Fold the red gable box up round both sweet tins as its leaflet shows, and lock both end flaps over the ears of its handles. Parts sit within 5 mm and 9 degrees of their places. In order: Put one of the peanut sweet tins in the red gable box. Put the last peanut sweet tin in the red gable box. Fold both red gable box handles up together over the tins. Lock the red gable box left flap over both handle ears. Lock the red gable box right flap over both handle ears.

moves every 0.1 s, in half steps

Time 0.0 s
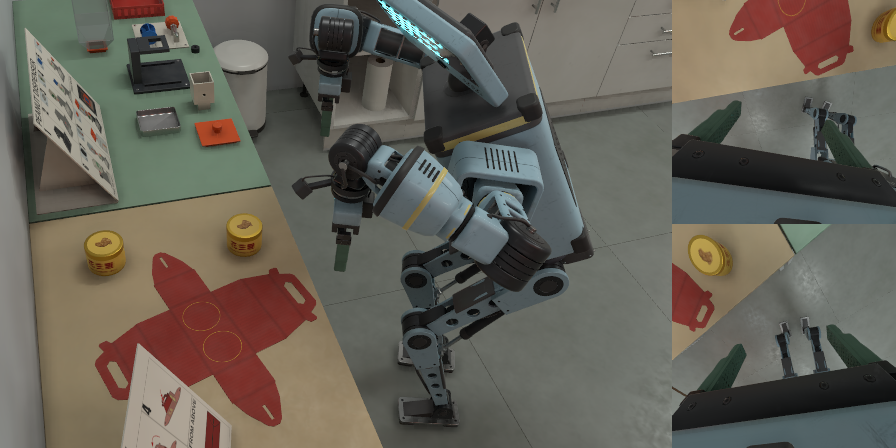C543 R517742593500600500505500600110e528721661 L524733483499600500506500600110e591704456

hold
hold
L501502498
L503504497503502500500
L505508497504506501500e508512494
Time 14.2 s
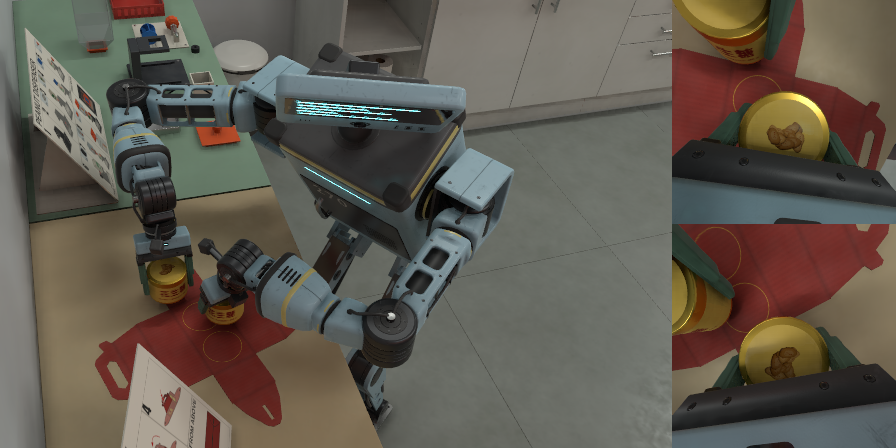C543 R439800507513594469408500462083e404747598 L465799499478592532582500558084e546750447

R578502461500468500500e502508426 L514502412
R576502459500468500500 L515504414
R571502463500470500500 L514504421499500502500
R545500478498482499500 L508500450
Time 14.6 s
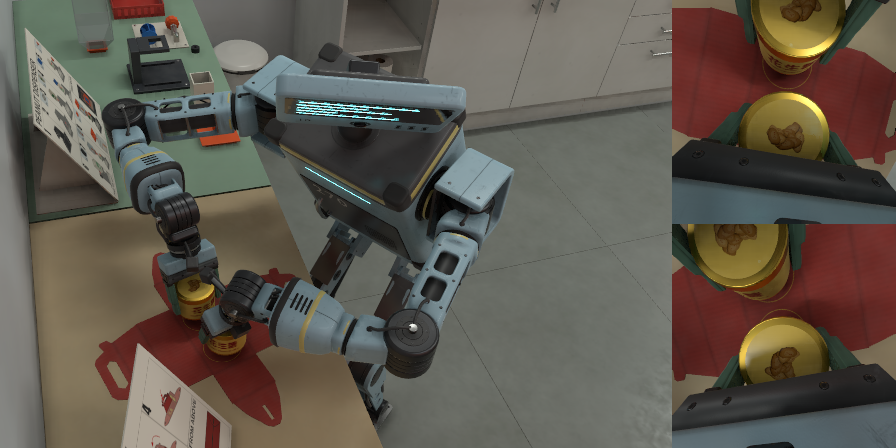C543 R455801498519594473419500442083e405749581 L468800481477592532582500558084e555750443

R514500493498494499500 L501498483
L499498502498500499500
R499498502
R501500498 L500502500
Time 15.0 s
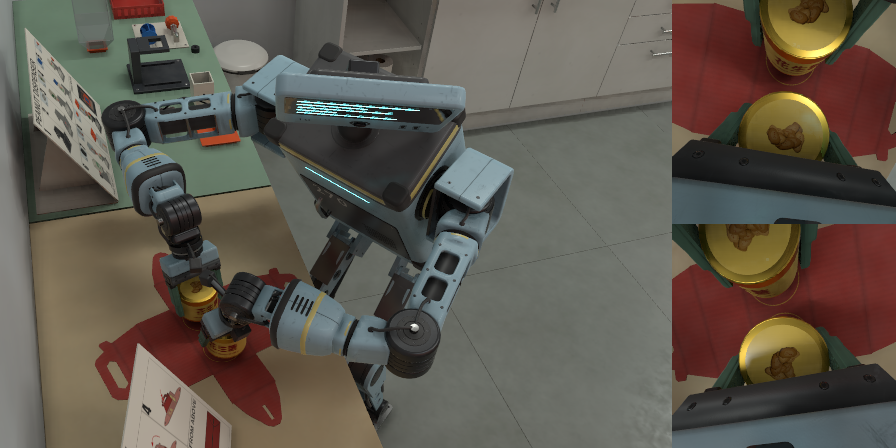C543 R456801498520594472419500441083e405749580 L468800481478592532582500558084e556750442

R505514494 L493514505500502500500
R508526491 L488526508
R505522494 L491524508
R503512497 L495514503
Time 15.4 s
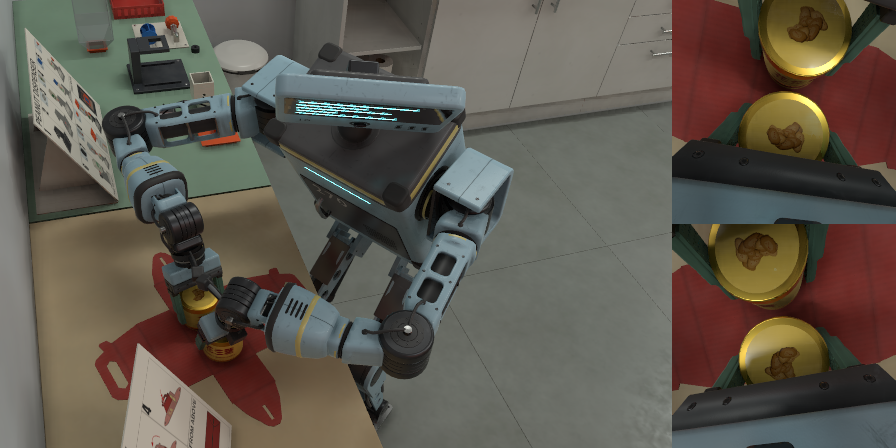C543 R457806496520594472419500441083e406752578 L466805482478592532582500557084e554753444

R503506500 L497506503
R502504501500500500521 L499504502500500500520
hold
hold
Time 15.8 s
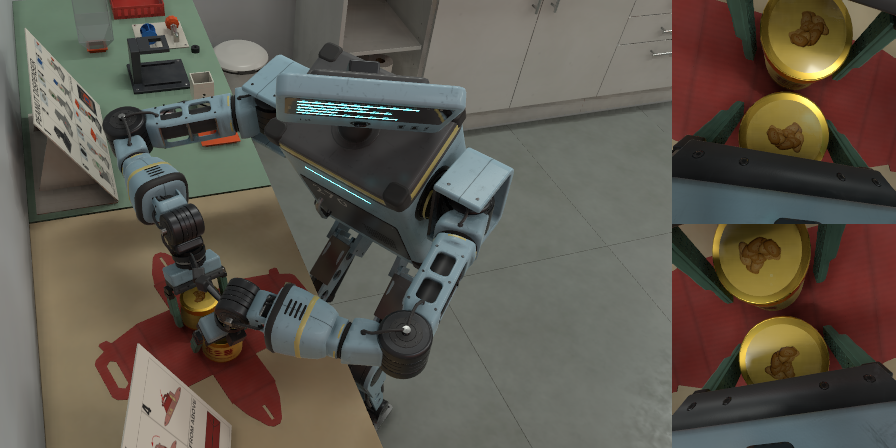C543 R457806496520594472419500441104e406752578 L466805482478592532582500557104e553753444

hold
hold
hold
R495460506500502500503 L506460492500500500503e506474492
R490420512500502500506 L510420485500500500506e510454488
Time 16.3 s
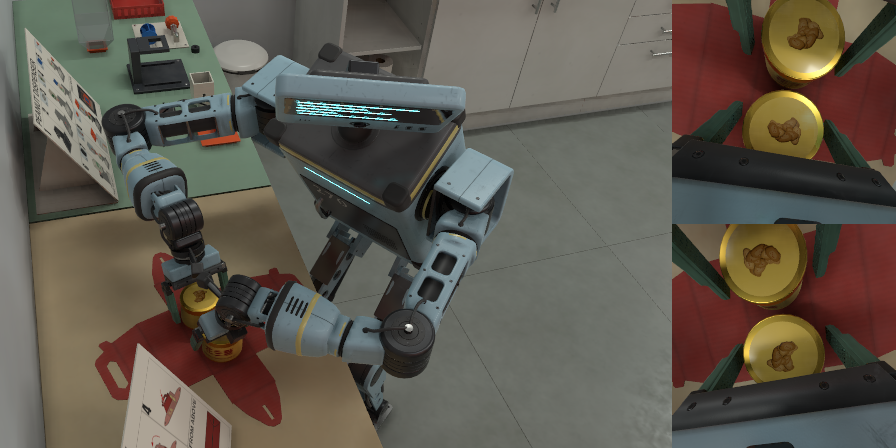C543 R456800497520594472419500442110e406751579 L467799481478592532582500557110e554751443

R486402514 L513402485e513448488
R481412505503498500497 L519412495498500499497e513454490
R462444476507498504500 L536442522492500494500e511458493
R447476448512500510494 L554476551486500488497e505464497
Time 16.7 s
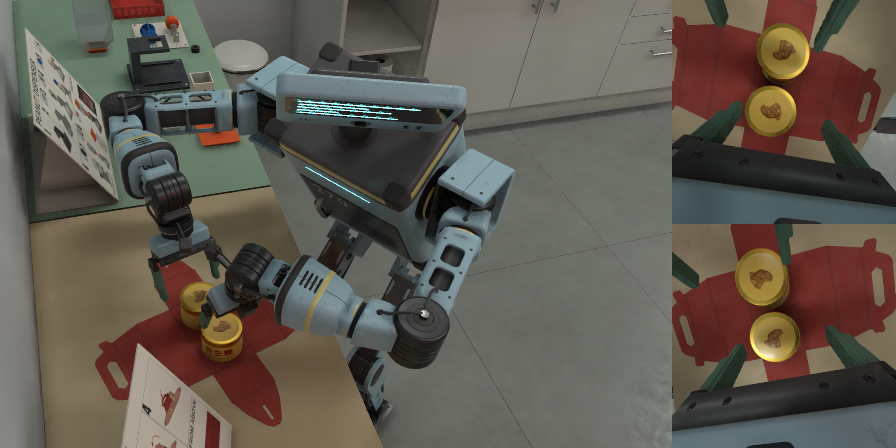C543 R450785495518595475419500441103e405742579 L473784483480594528582500557103e556741441

R439500433514500512500 L562500563485500487500e500472500
R436508427515500510497 L564508570483500486497
R437516429515500510500 L564514570483502486500
R437522432514500512478e529492425 L564520567483502486478
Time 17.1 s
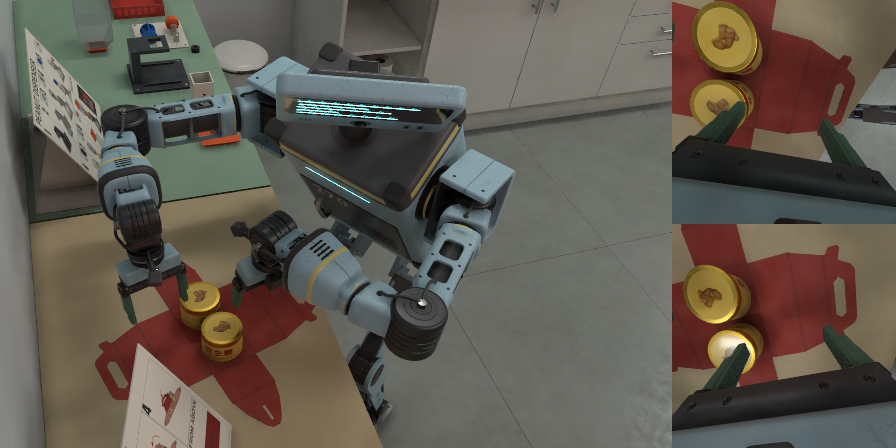C543 R436787480512598487419501441093e409740564 L487786498490598515582500557094e555735442

R436532433511502512500e530496434 L564530564486500488500
R436540436511502512468e535504433 L563538561488500490468
R438550443509500511500 L563548558489500491500
R440554447509500511466 L560552553491500492466
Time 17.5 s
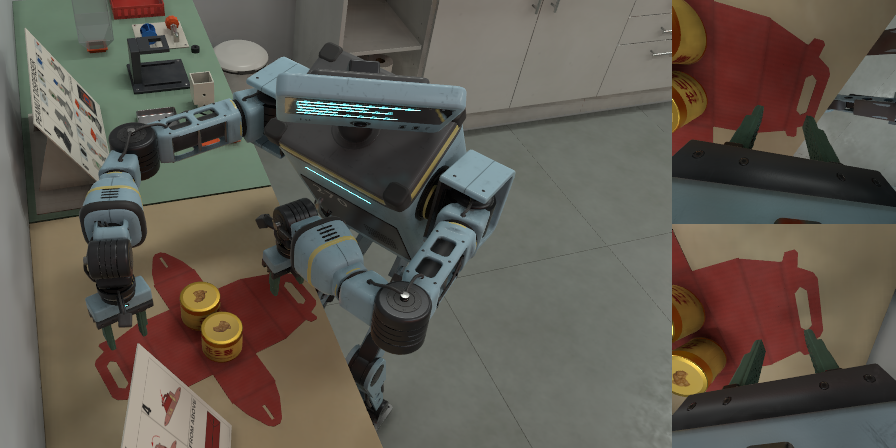C543 R423796467505600495419501441047e416741549 L501796511496600505582500557048e549735444

R443554452508500509500 L555552546491502492500e467514517
R448550456508500509500 L550546540492502494500
R460538467505500507500 L537534531494500495500
R483518483502500504500 L518516515
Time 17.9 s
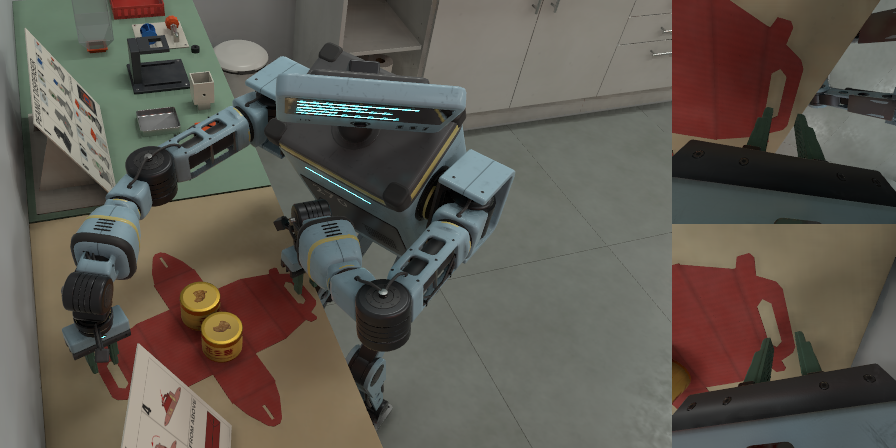C543 R414805459501600501419501441030e427745535 L510804518500600500582500557030e542739448

hold
R497502500
hold
hold
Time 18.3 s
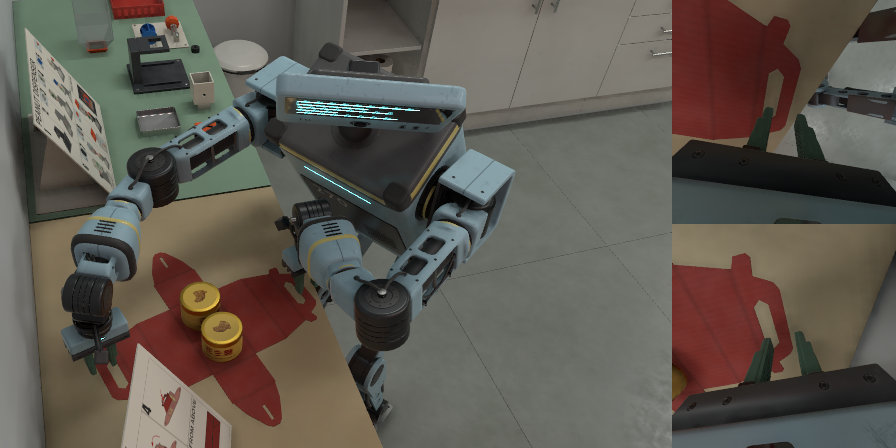C543 R413805459500600501419500441030e428745534 L511804519501600500582500557030e542739449

hold
R500518500 L500516500500500500497
R502532501 L499532502500500500497
R503528500 L497530500
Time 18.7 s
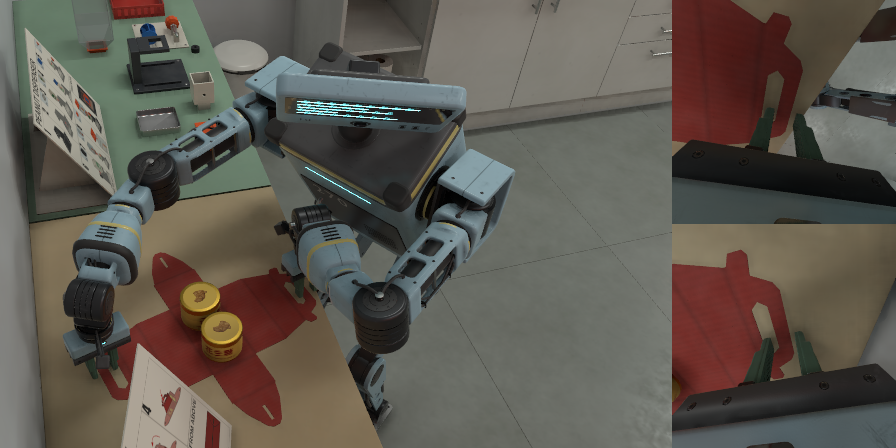C543 R414810459500600501419500442030e428747534 L510809519501600500582500557027e542741449

R501516498 L500518500
R500510500 L502510501
L500506500
R500506500
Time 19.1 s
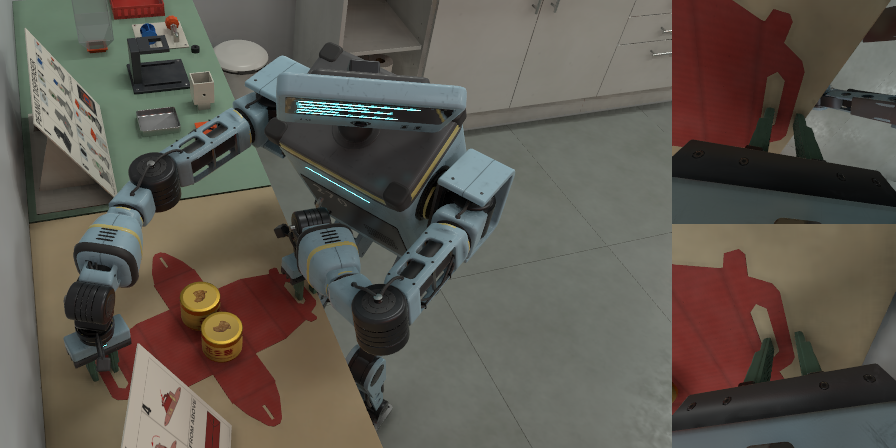C543 R414811459500600500419500442030e429748534 L510810518500600500582500557027e542743449

R500506500500500500486 L500504500502500501489
hold
hold
hold
R500504500499500502500
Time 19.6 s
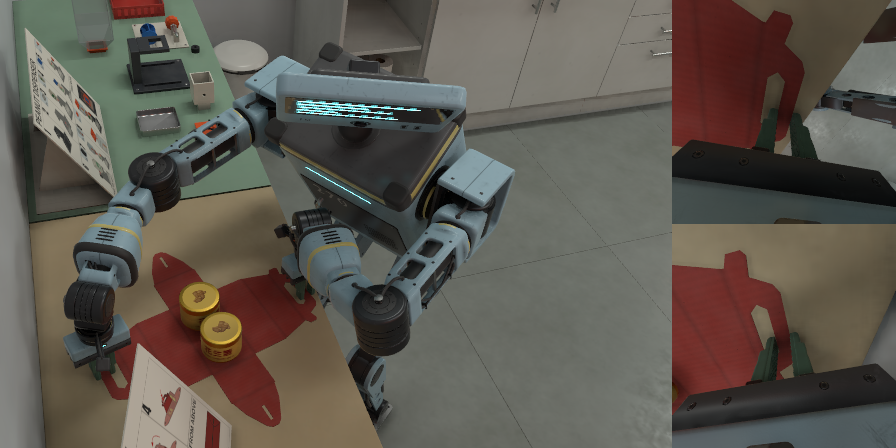C543 R414811459500600500419500442018e429748534 L510810518499600500582501557018e542743449

R500500500496500507500 L502500501504500493500
R500496500493500512500 L500494500507500488500
R500494500490500512500 L500492500512500486500
R502492501491500511508e479486519 L500492500510500488508
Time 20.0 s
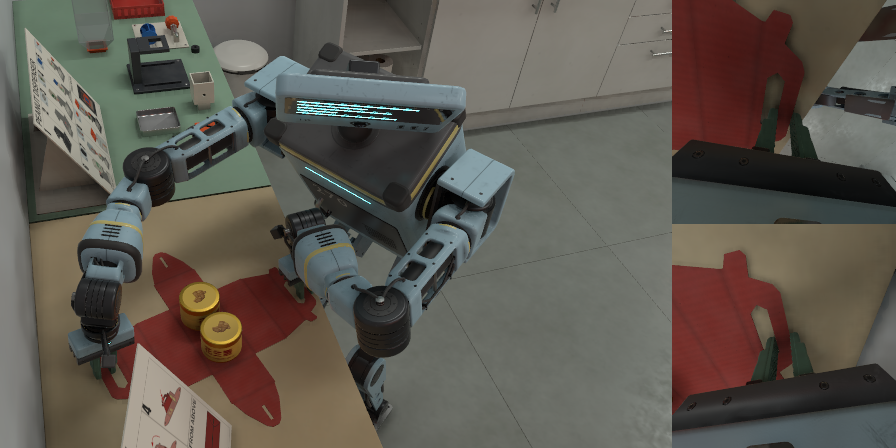C543 R414810459493600495419491442018e425747538 L510809518507600505582492557018e543744448

R502494501495500506500
L500498500501500498500
hold
R498502499501500498500 L500500500499500502500
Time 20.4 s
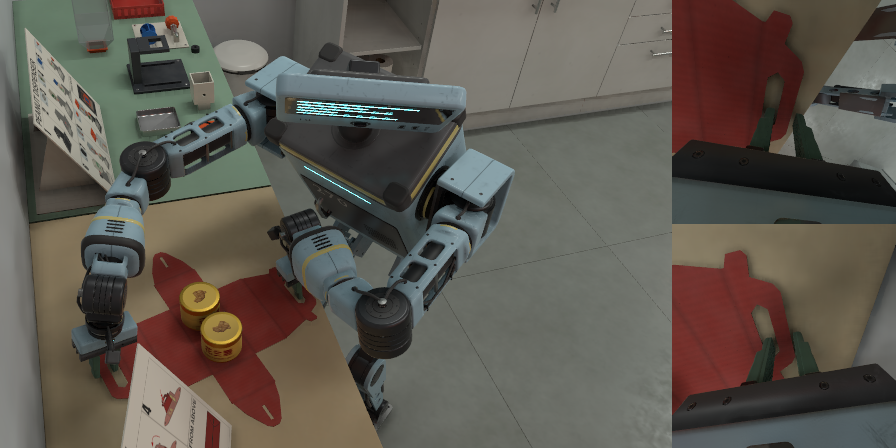C543 R414809459490599493419488442026e423746540 L510809518510599507582488556026e543744448

R498508499509500489500 L500508500491500511500
R500512500515500482500 L500514500486500520500
R503508500510500485500 L502508501490500515500
L500504500
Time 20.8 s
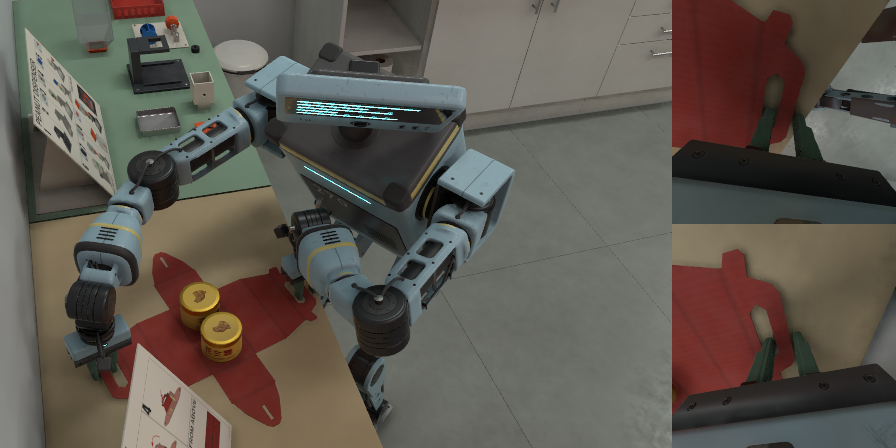C543 R414811459500600500419500442026e428747534 L510810518500600500582500557026e542743449

R500504500500500500500
hold
hold
R503502503 L497502497
R505500507 L494500495
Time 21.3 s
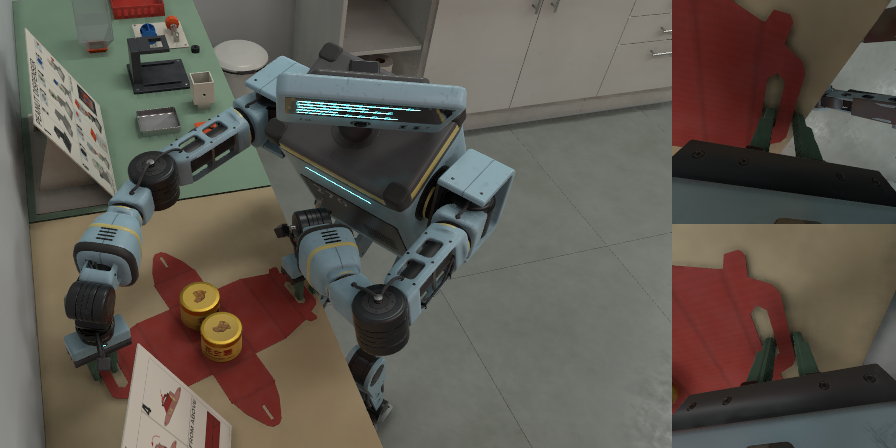C543 R414811459500600500419500442026e428747535 L510810518500600500582500557026e542743449

R505496507 L492496494
R503492503 L497490497
R502484501 L497482497e499482502
R503476503501500498500 L495476496499500502500
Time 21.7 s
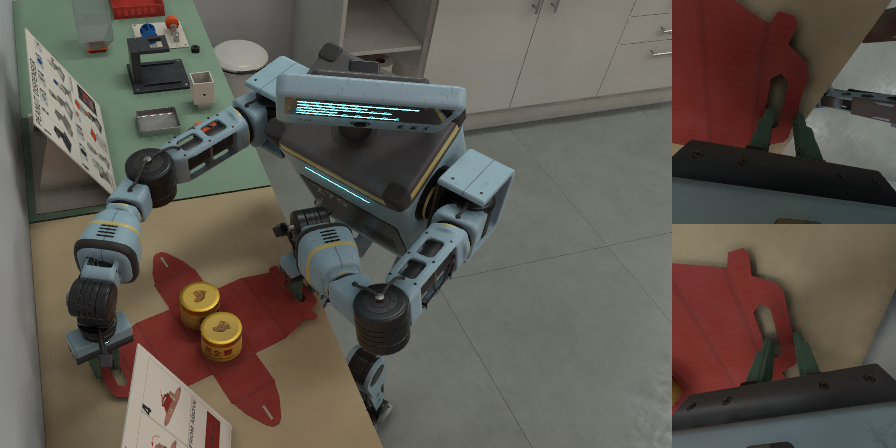C543 R414809460500600500419500442027e427746536 L510808518500600500582500557027e542741449

R506466502 L494466495
R509460505503500497500 L490458494497500503500
R514452509504500495500 L486452491496500505500
R517448511504500493500 L483446489496500507500
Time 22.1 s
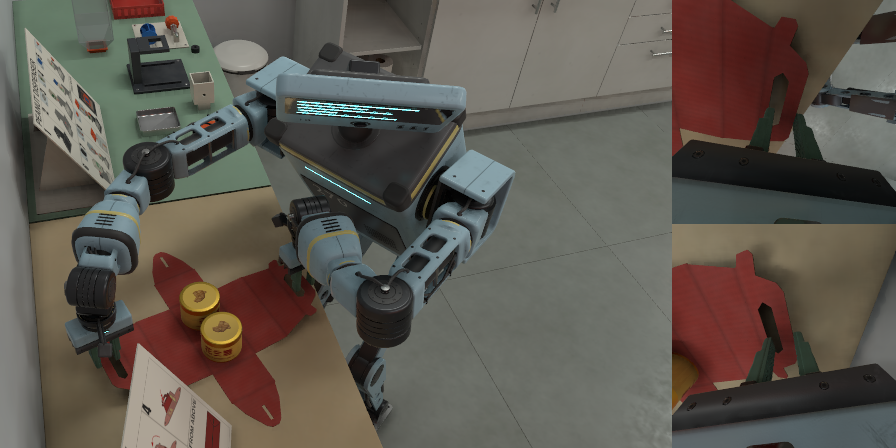C543 R416801461501600501419502442027e426743537 L508800517499600499582502557027e542735448

R520444514499500486500 L479442485501500514500
R526442516494502482500 L474442481507500519500
R527444520492502478500e470480535 L471444478508500522500
R532446521492502475500 L467444477508502525500
